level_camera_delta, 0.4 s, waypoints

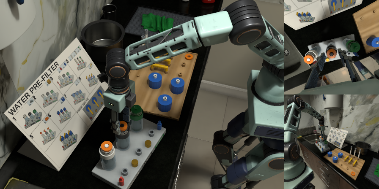R -68 909 661, 0 100 0, 49 0 87, 52. Base. Camera 1082, 0 75 66, 100 0 0

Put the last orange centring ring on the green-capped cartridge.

R511461519501510501495
